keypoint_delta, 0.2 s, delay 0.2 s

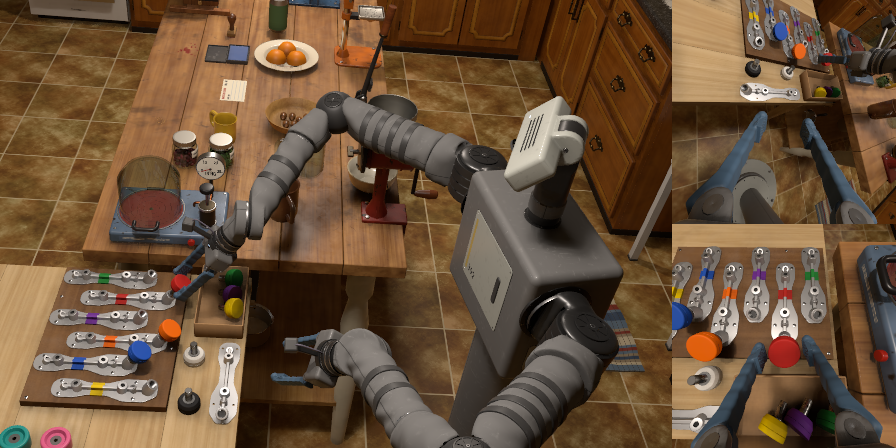R -242 1319 1305, -60 80 -2, -16 -10 98, 56. L 10 1224 1010, -52 70 48, 27 -40 87, 53. Camera 1346, 6 65 76, 100 -9 0

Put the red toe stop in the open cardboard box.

R500501496443461532558541486 L500500500
